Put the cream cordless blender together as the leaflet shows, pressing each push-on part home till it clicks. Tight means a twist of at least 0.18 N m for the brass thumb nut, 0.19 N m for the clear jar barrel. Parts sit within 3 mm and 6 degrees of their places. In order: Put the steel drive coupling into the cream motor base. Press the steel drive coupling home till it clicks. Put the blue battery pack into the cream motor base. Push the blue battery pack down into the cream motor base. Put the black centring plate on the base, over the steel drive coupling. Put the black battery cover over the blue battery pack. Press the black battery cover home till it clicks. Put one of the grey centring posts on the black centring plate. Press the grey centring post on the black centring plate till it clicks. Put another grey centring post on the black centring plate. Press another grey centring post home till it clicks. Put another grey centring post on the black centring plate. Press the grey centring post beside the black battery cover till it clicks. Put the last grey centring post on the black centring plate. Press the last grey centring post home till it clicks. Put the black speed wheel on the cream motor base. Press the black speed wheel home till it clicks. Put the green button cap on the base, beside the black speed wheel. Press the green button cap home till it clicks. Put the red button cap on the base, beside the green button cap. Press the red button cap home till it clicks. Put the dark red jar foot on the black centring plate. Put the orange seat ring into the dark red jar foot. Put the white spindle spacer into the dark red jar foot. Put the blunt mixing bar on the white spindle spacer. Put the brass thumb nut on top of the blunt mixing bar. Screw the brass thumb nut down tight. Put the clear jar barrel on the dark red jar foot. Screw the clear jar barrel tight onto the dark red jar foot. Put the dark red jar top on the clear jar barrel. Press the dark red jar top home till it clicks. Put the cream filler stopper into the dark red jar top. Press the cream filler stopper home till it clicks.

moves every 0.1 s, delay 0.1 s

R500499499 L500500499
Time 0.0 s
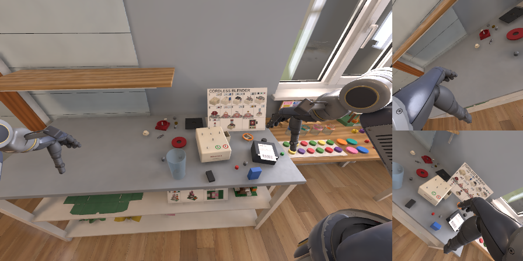C539 R572577342500600500476500597096t515488623i521606624m504606625r487607622l472604602e622573273 L387596332500600500523500403096t515512623i521394624m504394625r487393622l472396602e388599252 E487539

L497504496500499500500
L492512491500497500500
L486521486500494500500
L482528483500491500500
L479532481500488500500
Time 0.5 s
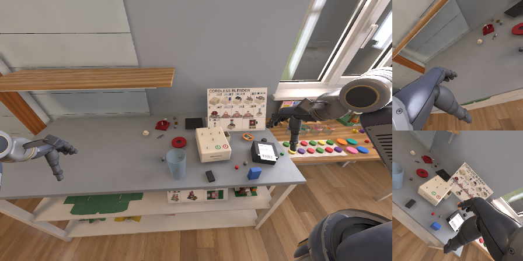C539 R572577342500600500476500597096t515488623i521606624m504606625r487607622l472604602e622573273 L383603328500600500530500405096t515512623i521394624m504394625r487393622l472396602e389603248 E487539

L479533480500488500500
L481530482500489500500
L484525485500492500500
L488519488500494501500e509510486
L492513491500496501500
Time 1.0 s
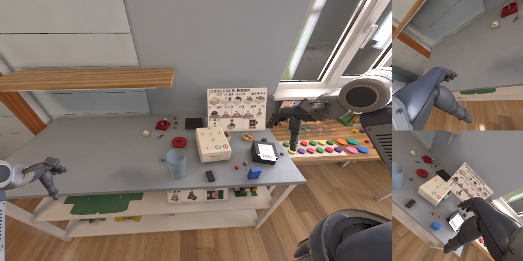C539 R572577342500600500476500597096t515488623i521606624m504606625r487607622l472604602e622573273 L373619319500600500548500412096t515512623i521394624m504394625r487393622l472396602e397615237 E487539

L496507494
hold
hold
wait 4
L500499498
hold
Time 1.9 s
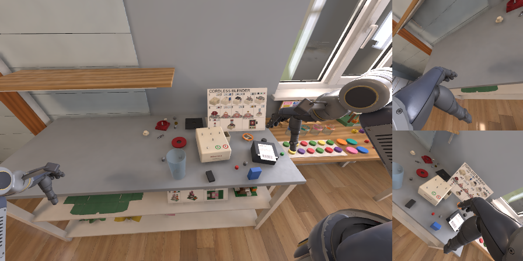C539 R572577342500600500476500597096t515488623i521606624m504606625r487607622l472604602e622573273 L371622317500600500550500413096t515512623i521394624m504394625r487393622l472396602e399617234 E487539

hold
hold
B501501497
B503502491
B505504481
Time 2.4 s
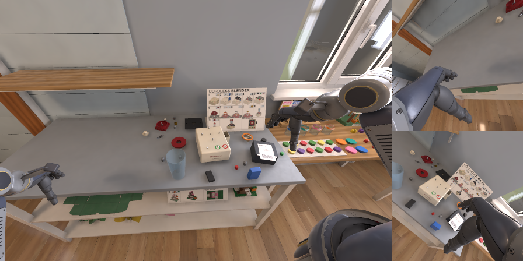C539 R572577342500600500476500597096t515488623i521606624m504606625r487607622l472604602e622573274 L371622317500600500550500413096t515512623i521394624m504394625r487393622l472396602e399617233 E487539

B507507471
B510509463
B513511455
B515512447
B516513440
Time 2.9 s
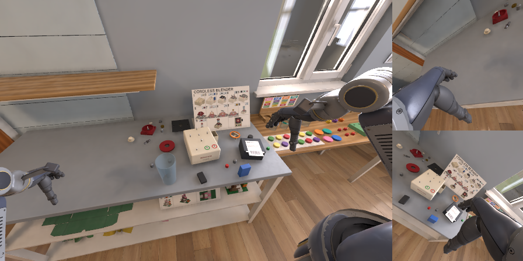C539 R572577342500600500476500597096t515488623i521606624m504606625r487607622l472604602e622573275 L371622317500600500550500413096t515512623i521394624m504394625r487393622l472396602e400617231 E487539

B518515435
R501500498 L500499499 B520516430
B521516426
B521517424
B521517422
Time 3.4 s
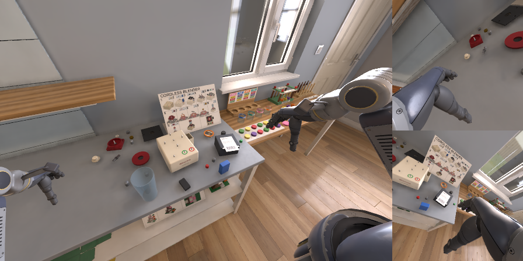C539 R572577342500600500476500597096t515488623i521606624m504606625r487607622l472604602e622573276 L371622317500600500550500413096t515512623i521394624m504394625r487393622l472396602e400617230 E487539

B522517421
B522517422
B521517424
B520517427
B519516432
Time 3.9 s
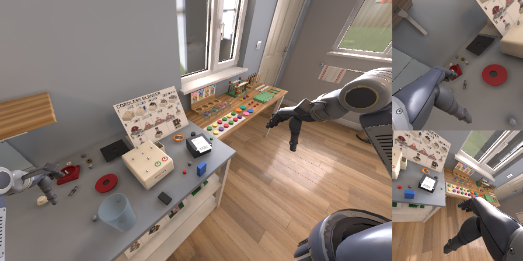C539 R572577342500600500476500597096t515488623i521606624m504606625r487607622l472604602e622573275 L371622317500600500550500413096t515512623i521394624m504394625r487393622l472396602e400617230 E487539

B518514437
B516513442
B514512449
B512510457
B509508465
